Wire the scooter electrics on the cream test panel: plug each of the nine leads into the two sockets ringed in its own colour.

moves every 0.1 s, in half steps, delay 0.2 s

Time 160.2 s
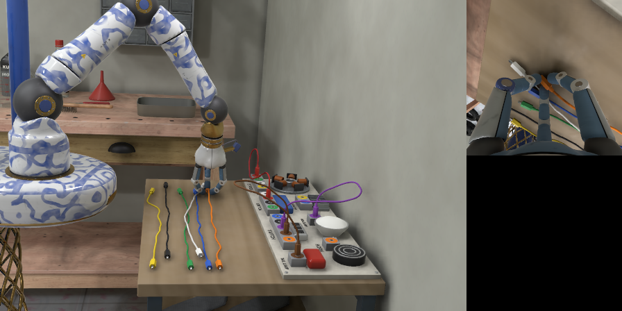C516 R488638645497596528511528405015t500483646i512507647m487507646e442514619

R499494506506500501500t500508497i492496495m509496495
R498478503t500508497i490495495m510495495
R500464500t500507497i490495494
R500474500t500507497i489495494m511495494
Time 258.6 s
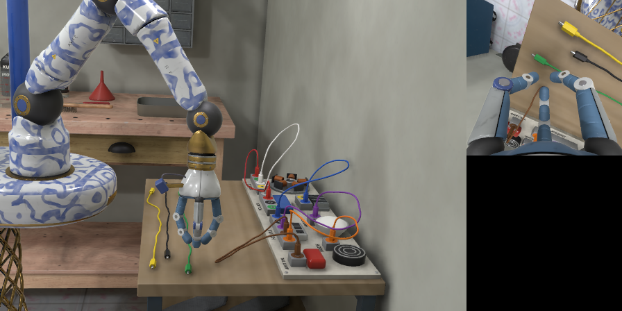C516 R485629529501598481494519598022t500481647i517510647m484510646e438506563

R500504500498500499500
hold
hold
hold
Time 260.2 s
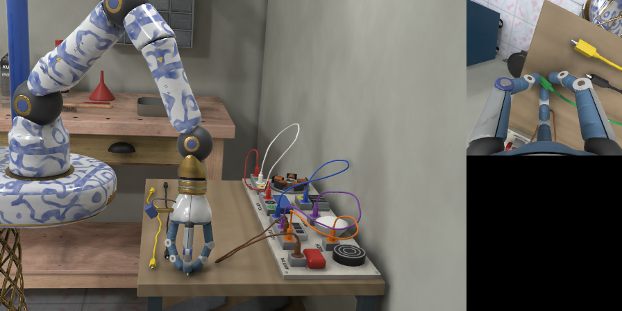C516 R483638524500597475501525597015t500485645i513507646m486508646e444511564

R500502493490500501500t500503499i497499499m502499499
R500494493493500500500t500514494i487494493m511494494
R500478496t500520490i477488483m522488484
R500464500498500499500t500518490i474486480m526486481
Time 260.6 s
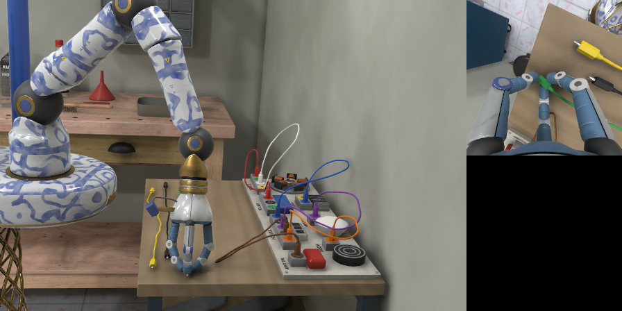C516 R483638522499595469501532595012t500485645i511505646m488507646e446512570

R499472502t500513493i475487481
Ri476488482m525488482
Ri475489482
Ri475490482
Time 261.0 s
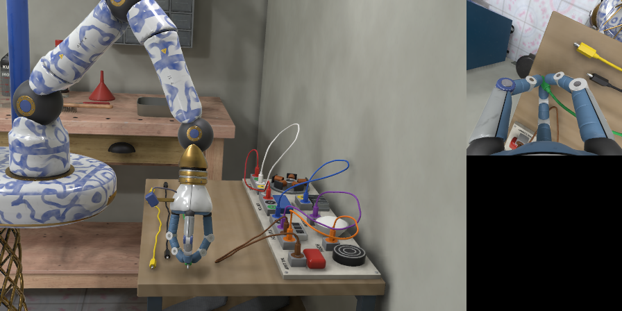C516 R483633523500595468501532595007t500488643i510504644m489505644e443509570

R500498500m525489482
R502486504501504498500
R507470511503510492500
R515448526506516487500
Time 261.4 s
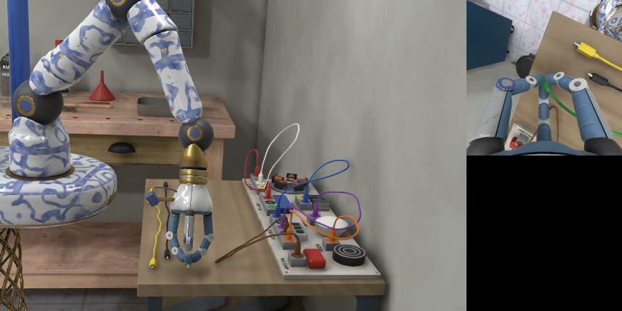C516 R483632523500595468502532595007t500489643i510504644m489505644e443508571

R524434541508522484500
R533432556509526482500i474491482m526490482
R539438569512526481500
R542440573512528481500
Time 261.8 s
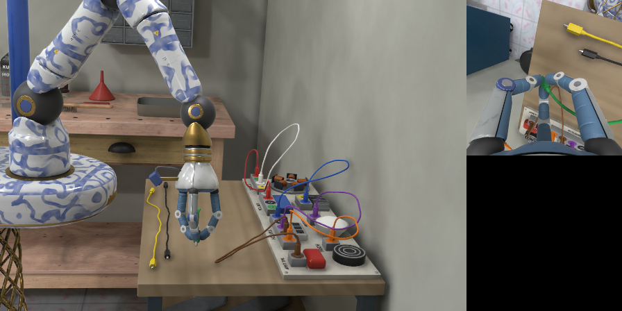C516 R488619531506596472520526594007t500489643i510504644m489505644e434501575

R543440574512528481500
R543442574513528482500
R543444574513526482500
R543442574513526482500t500511494i473491481m526490481
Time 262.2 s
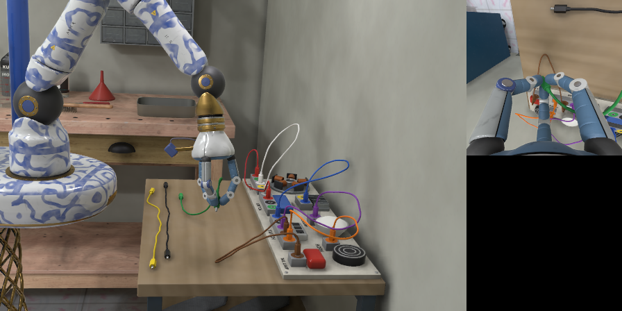C516 R498606548515596478543514589007t500489643i510504645m489506644e428496581

R542442576516528482500
R543444574516528482500
R543444574517526484500
R544446577517526484500
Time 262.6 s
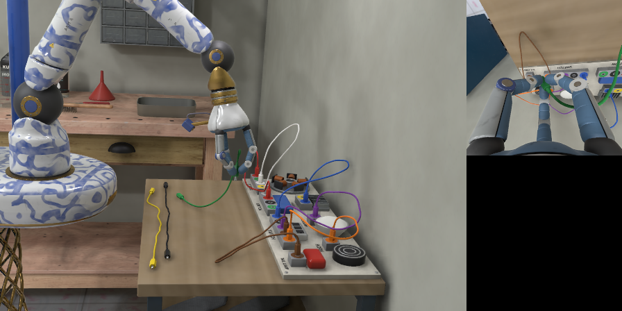C516 R507593564524596484561497579007t500489643i510505645m489506644e423494585

R546448578517526484500i473492481m527490481
R544456577518526486500
R544468577518528486500
R539500566518526486500t500510495i472491480
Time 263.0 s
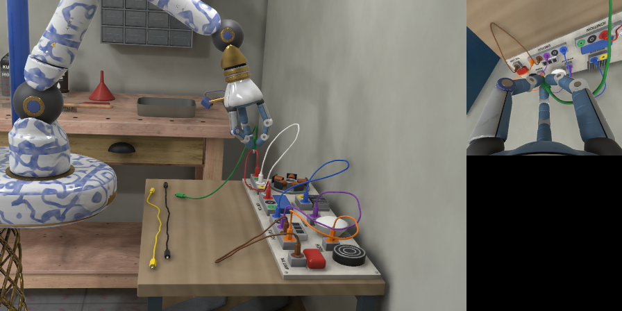C516 R517582582532594491575481564007t500489643i510505645m490506644e422493590

R532534558518526486500
R528566546521526485500
R522588537523526486500
R518596532522526488500
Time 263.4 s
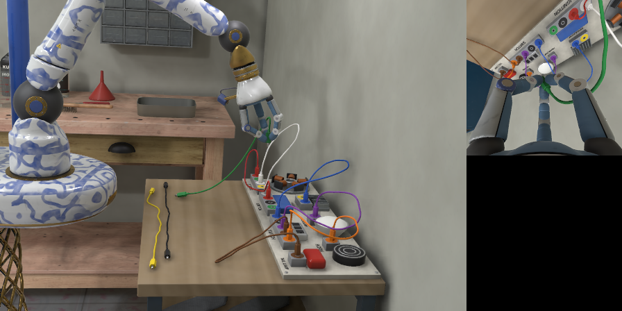C516 R525588595540592497583465543007t500489643i510505644m490506644e427496594

R516598531522524488500t500509495i472492480m528491480
R514600530522522488500
R513594525519522488500
R510582518514516492500t500509496i472493481
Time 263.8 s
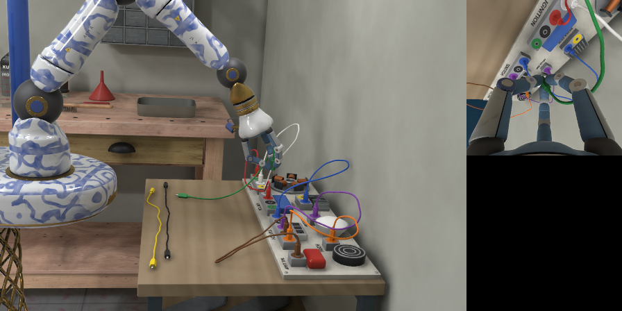C516 R530609602548588503586453521007t500489643i510505645m490506644e437503597

R504568512510510495500
R501548506
R499526502
R498510499m527491481
